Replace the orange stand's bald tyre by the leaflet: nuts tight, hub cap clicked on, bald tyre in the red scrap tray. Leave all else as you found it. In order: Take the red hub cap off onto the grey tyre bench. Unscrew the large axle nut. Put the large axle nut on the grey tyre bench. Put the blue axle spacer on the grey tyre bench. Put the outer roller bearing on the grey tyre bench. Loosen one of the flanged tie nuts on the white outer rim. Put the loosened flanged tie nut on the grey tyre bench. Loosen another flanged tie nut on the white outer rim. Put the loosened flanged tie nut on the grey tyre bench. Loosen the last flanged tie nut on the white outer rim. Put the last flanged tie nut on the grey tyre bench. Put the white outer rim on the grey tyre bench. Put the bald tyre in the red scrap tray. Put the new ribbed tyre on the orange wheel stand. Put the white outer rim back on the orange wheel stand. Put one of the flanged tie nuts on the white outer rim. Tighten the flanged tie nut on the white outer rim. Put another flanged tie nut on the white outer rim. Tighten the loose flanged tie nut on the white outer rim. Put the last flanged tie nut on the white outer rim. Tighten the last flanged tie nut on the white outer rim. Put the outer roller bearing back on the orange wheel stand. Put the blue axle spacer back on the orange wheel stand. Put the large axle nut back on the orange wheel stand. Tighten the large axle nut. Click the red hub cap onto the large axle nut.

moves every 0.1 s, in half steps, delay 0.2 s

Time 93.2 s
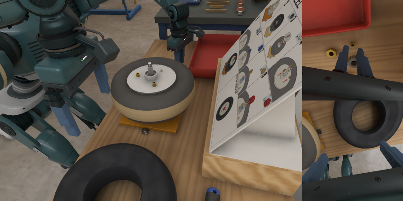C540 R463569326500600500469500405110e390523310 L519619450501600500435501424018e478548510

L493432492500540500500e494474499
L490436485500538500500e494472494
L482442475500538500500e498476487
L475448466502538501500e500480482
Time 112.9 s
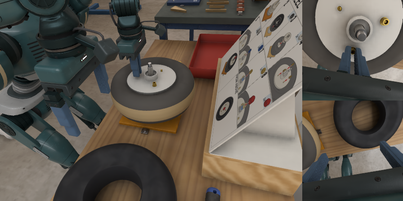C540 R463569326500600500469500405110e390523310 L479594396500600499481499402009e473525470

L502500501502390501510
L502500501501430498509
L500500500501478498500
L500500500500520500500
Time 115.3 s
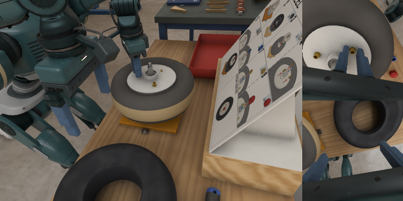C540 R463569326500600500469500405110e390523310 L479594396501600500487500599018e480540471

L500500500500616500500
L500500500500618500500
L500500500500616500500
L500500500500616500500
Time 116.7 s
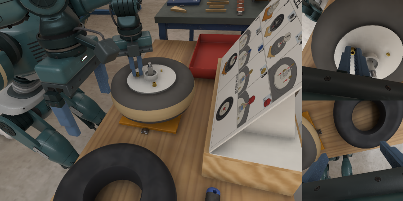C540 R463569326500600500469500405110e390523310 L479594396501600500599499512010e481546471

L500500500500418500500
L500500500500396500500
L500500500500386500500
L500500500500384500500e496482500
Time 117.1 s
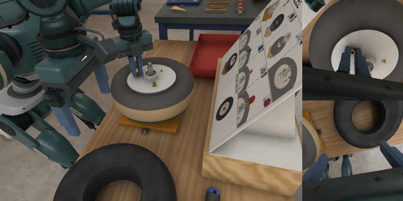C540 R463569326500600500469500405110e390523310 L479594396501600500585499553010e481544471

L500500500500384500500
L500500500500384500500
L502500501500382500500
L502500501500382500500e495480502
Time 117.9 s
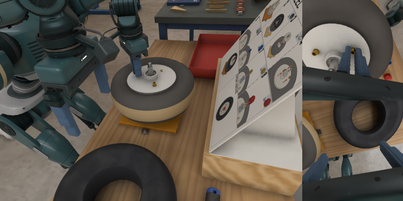C540 R463569326500600500469500405110e390523310 L479594396500600500439500579010e479537471

L502500501500384500500
L502500501501382498500
L502500501500384500500
L501500503500384500500
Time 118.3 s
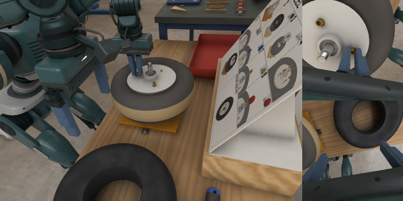C540 R463569326500600500469500405110e390523310 L479594396500600499402500518010e478534471

L501500503500384500500e486472497
L499500502502382501500
L499500502502382501500
L499500502502384501500
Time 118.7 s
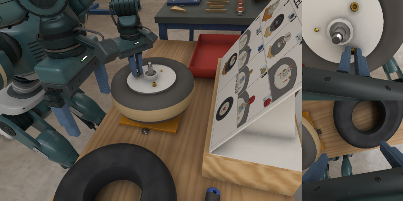C540 R463569326500600500469500405110e390523310 L479594396501600499420500440010e476529471

L499500502500384500500
L501500503500384500500
L500500500502384501500e477468488
L500500500502390501510
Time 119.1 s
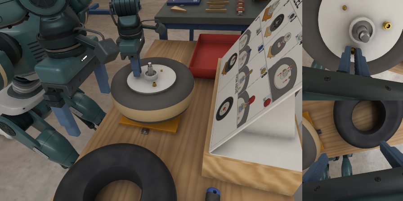C540 R463569326500600500469500405110e390523310 L479594396501600499502499400010e472522469

L500500500501430498508
L500500500500478500500
L500500500500520500500
L502500501500548500500
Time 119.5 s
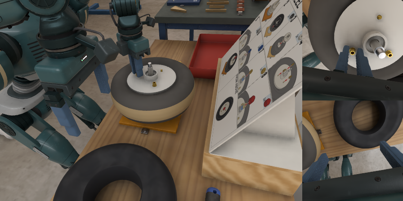C540 R463569326500600500469500405110e390523310 L479594396501600500560499420018e468518468

L500500500500580500500
L500500500500602500500
L500500500500614500500
L500500500500616500500
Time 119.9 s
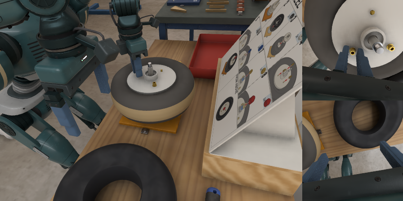C540 R463569326500600500469500405110e390523310 L479594396501600500531499405018e470521469

L500500500500616500500e513522505
L500500500500616500500
L500500500500616500500
L500500500500616500500
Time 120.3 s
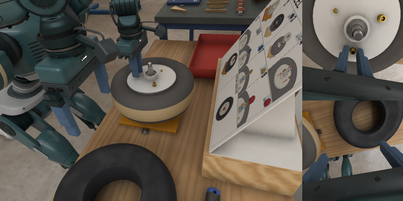C540 R463569326500600500469500405110e390523310 L479594396500600500452500412018e474527470

L500500500500618500500
L498500499500618500500
L500500500500616500500e507516504
L500500500500616500500
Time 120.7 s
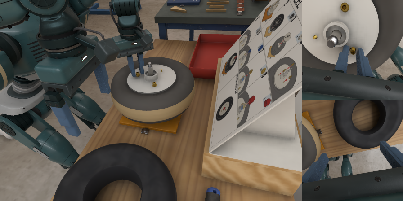C540 R463569326500600500469500405110e390523310 L479594396500600500403500477018e477532471

L500500500500616500500
L500502500500616500500
L500500500500616500500
L500500500500616500500e504514500
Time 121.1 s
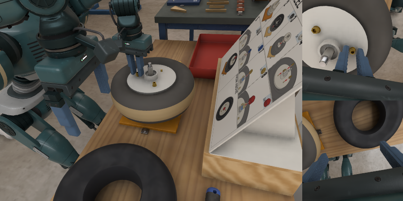C540 R463569326500600500469500405110e390523310 L479594396501600500418501557018e479536471

L500500500500616500500
L500500500500616500500
L500500500500616500500
L500500500500616500500
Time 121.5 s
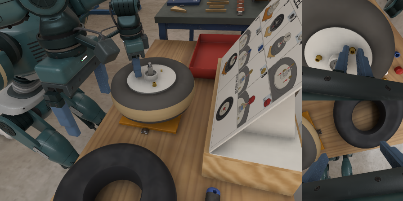C540 R463569326500600500469500405110e390523310 L479594396501600500487500599018e480540471

L500500500500616500500e503510499
L500500500500616500500
L500500500500616500500
L500500500500610500482
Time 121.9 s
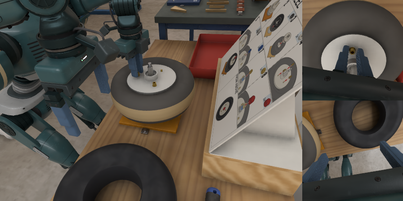C540 R463569326500600500469500405110e390523310 L479594396501600500573500569018e481544471

L500500500500570500500
L500500500501528498500
L500500500501506498500
hold
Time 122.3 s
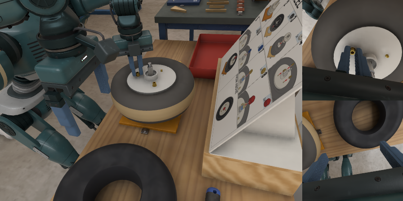C540 R463569326500600500469500405110e390523310 L479594396500600499599500515011e482546471

hold
hold
hold
L500500500500464500500
L500500500500426500500
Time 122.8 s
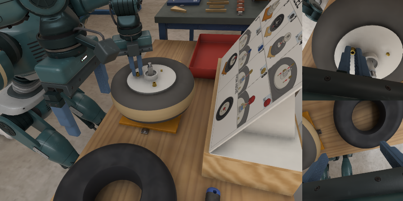C540 R463569326500600500469500405110e390523310 L479594396501600500599499512010e481546471

L500500500500400500500e496484503
L500500500500390500500
L500500500500384500500
L500500500500384500500
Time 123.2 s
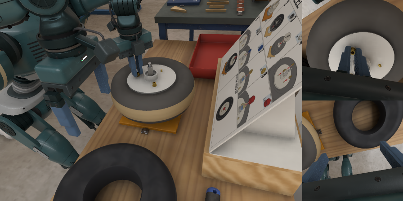C540 R463569326500600500469500405110e390523310 L479594396501600500572500570010e481544471

L500498500500384500500
L502498501500384500500e495478502
L502498501500384500500
L502498501500384500500
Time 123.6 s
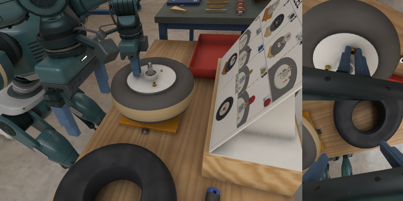C540 R463569326500600500469500405110e390523310 L479594396501600500507500600010e480542471

L502498501500384500500
L502498501500382500500
L502498501500382500500e491476500
L502498501500384500500
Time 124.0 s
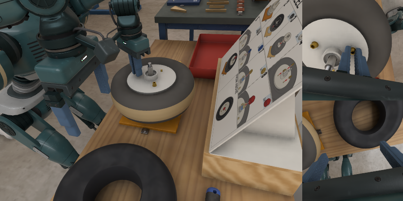C540 R463569326500600500469500405110e390523310 L479594396501600500431501573010e479538471

L501498503500384500500
L501496503500384500500
L501496503500382500500
L501496503500382500500e486470497
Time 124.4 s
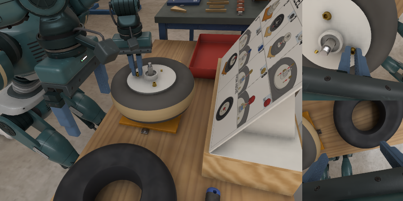C540 R463569326500600500469500405110e390523310 L479593396501600499400501497010e478534471

L501496503502384501500
L499496502502384501500
L499496502500384500500
L499496502500384500500
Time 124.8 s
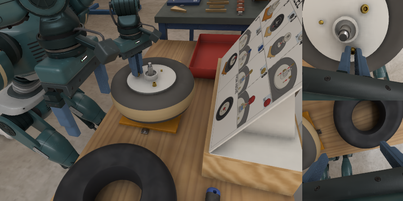C540 R463569326500600500469500405110e390523310 L479593396500600500435500424010e475528470

L499496502500384500500
L499494502500390500500e480468491
L499494502500430500500
L500498500500472500500
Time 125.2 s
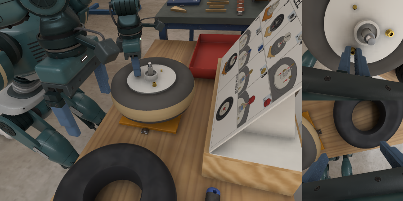C540 R463569326500600500469500405110e390523310 L479593396501600499512499401010e472523470

hold
hold
L500482500500506500500
L501464503500512500500
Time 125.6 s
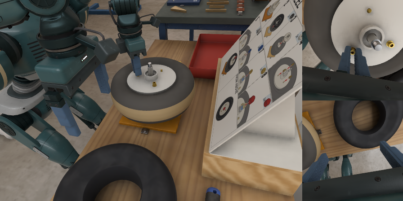C540 R463569326500600500469500405110e390523310 L479593396501600500533499406010e470520469

L502450513500524500500
L505452525500534500500
L509472543500538500500
L512496558502538501500
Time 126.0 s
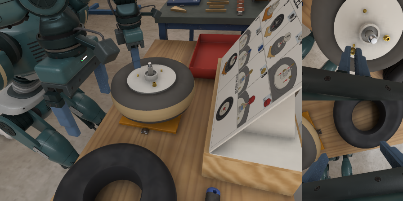C540 R463569326500600500469500405110e390523310 L480584398501600499518499402010e470518473

L513512566502540501500
L513516566500540500500
L513516566500538500500
L514516564500538500500
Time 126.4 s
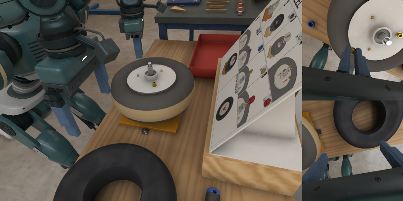C540 R463569326500600500469500405110e390523310 L482585410501600500493500400010e471520482

L514518564500538500500e499516561
L515518565500538500500
L514516564500538500500
L513516566502538501500
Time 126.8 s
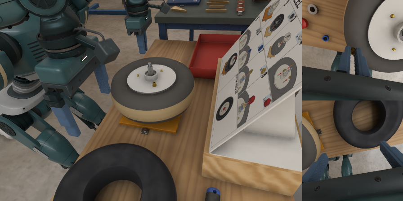C540 R463569326500600500469500405110e390523310 L485589425501600499463499407010e472525499

L513518566502538501500
L515518565500540500500
L514520564500540500500
L512522563501538498500
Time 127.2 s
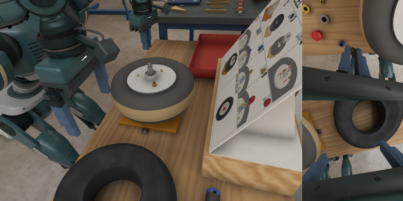C540 R463569326500600500469500405110e390523310 L488592437500600500441500419010e472529509

L512530558501538498500e485526549
L511538551500538500500e486526543
L510550541500540500500e491530534
L507558533500540500500e494528524
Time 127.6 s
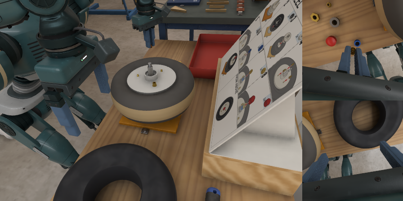C540 R463569326500600500469500405110e390523310 L490598451501600500419500441010e468536523

L505564521500538500500e501530516
L502566510500538500500e507530504
L501568503500538500500e510528498
L502566501500538500500e511522492
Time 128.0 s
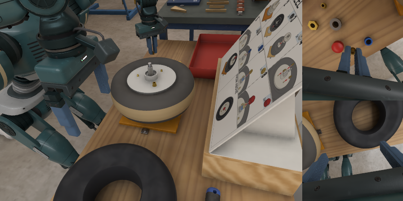C540 R463569326500600500469500405110e390523310 L492610456501600500407500463010e467541526

L500564500500538500500e512522490
L500560500501534498500
L500550500500524500500
L500536500498512499500
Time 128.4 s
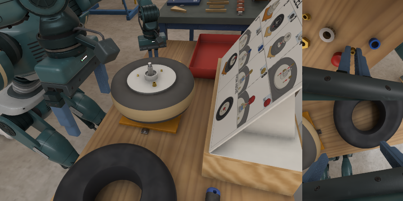C540 R463569326500600500469500405110e390523310 L492624456500600500400500490010e470546525

L500520500498506499500
L500508500500502500500
hold
hold
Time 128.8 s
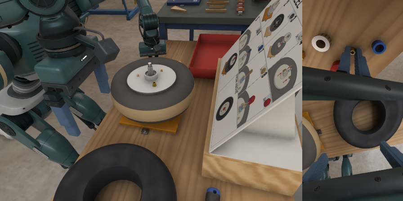C540 R463569326500600500469500405110e390523310 L492630456501600500400501499010e471550524

L499504502500498500510
L499504502500498500507
L500502500
L501498498500500500500
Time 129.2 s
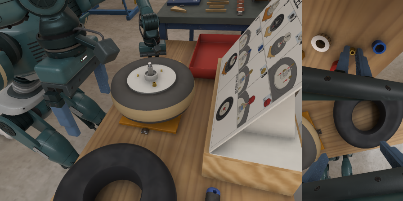C540 R463569326500600500469500405110e390523310 L492630456501600500400501499018e471550524

L500480500500508500500
L500450500500518500500
L500422500500528500500
L500412500500536500500
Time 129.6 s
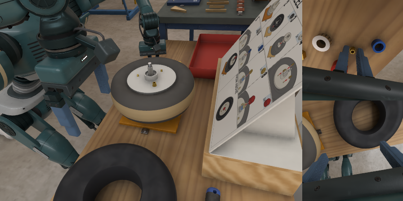C540 R463569326500600500469500405110e390523310 L492628456501600500400501503017e471550524

L499412497500538500500
L500412491500540500500e491462495
L501416478500540500500
L501424460500540500500
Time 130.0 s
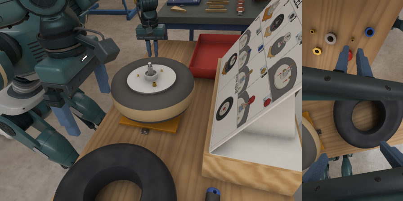C540 R463569326500600500469500405110e390523310 L492607455501600499405501531017e468542526

L500438444502538501500
L502450428502538501500
L499462420500538500500
L499468416500540500500
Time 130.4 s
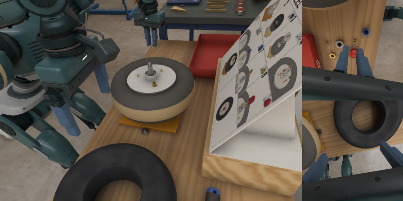C540 R463569326500600500469500405110e390523310 L492593444501600500418500557017e471535517

L502472415500540500500
L502472415498538499500e515480420
L502474415498538499500
L499472416498540499500
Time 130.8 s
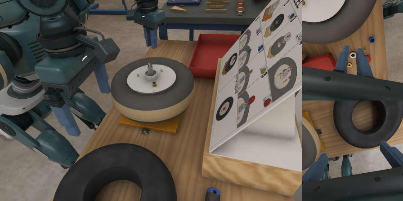C540 R463569326500600500469500405110e390523310 L492587429500600500435500576017e475533504

L500472414500540500500
L502472415500538500500
L502472415500538500500
L499472416498540499500
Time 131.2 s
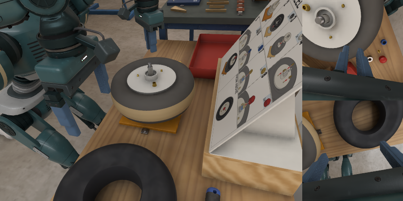C540 R463569326500600500469500405110e390523310 L492581411500600500458500591017e477530487

L499472416498540499500
L502472415499538497500
L501490421501538498500
L501522435500540500500
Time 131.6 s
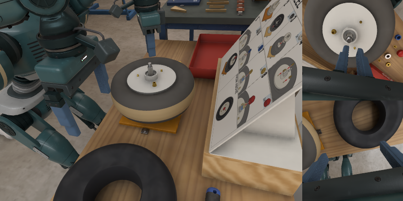C540 R463569326500600500469500405110e390523310 L492575391500600500489500599017e475530463

L503548456500538500500e492524460
L501560480498532499500
L500560496498526499500
L502556501498524499500
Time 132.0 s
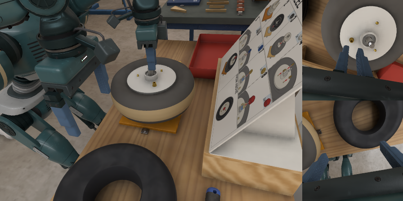C540 R463569326500600500469500405110e390523310 L492582381500600500516500599017e473535453

L500548500500520500500
L500540500500514500500
L500528500
L502512501500502500500
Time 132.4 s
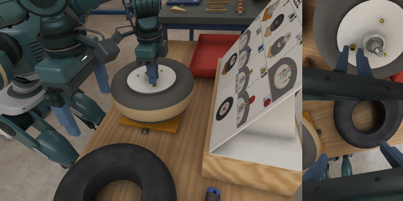C540 R463569326500600500469500405110e390523310 L492593381500600500530500595017e475540454

hold
L500500500
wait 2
L500500500500500500483
hold
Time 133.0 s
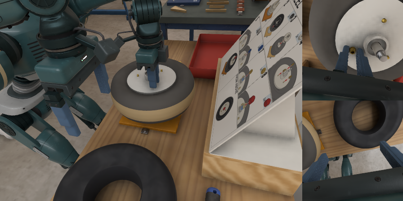C540 R463569326500600500469500405110e390523310 L493595381500600500531500595017e475541454

hold
hold
L500500500500494500500
L500500500500460500500
